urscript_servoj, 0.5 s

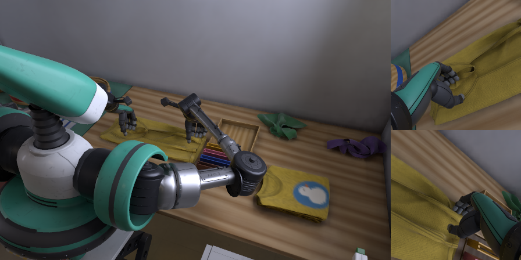R joints 69 44 -67 104 52 -79 56, 529 -129 873, -20 6 -98, 98 1 -20, 36, tips 15 21 124, 21 72 125, 4 72 126, -12 73 122, -27 74 109. L joints 63 52 -63 116 53 -79 61, 481 134 873, -21 -13 -97, -98 0 21, 36, tips 15 -21 124, 21 -72 125, 4 -73 125, -12 -73 122, -27 -75 109. Torso joints 238. Base. Camera -298 -504 1680, 70 30 -65, 37 -93 -3
servoj([1.1962, 0.7738, -1.1655, 1.8141, 0.9074, -1.3848, 0.9783]) # right
rq_move(159) # right
set_thumb([0.015, 0.021, 0.124]) # right
set_index([0.021, 0.072, 0.125]) # right
set_middle([0.004, 0.072, 0.126]) # right
set_ring([-0.012, 0.073, 0.122]) # right
set_little([-0.027, 0.074, 0.109]) # right
servoj([1.0926, 0.9042, -1.1005, 2.0173, 0.9189, -1.3740, 1.0671]) # left
rq_move(158) # left
set_thumb([0.015, -0.021, 0.124]) # left
set_index([0.021, -0.072, 0.125]) # left
set_middle([0.004, -0.073, 0.125]) # left
set_ring([-0.012, -0.073, 0.122]) # left
set_little([-0.027, -0.075, 0.109]) # left
set_torso([0.238])
set_base([0.000, 0.000, 0.0000])

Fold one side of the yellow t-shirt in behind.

servoj([1.1679, 0.8195, -1.1622, 1.9120, 0.8960, -1.4030, 1.0262]) # right
rq_move(158) # right
set_little([-0.028, 0.075, 0.109]) # right
servoj([1.0520, 0.9697, -1.0948, 2.1425, 0.9035, -1.3876, 1.1290]) # left
set_index([0.021, -0.073, 0.125]) # left
set_ring([-0.013, -0.072, 0.122]) # left
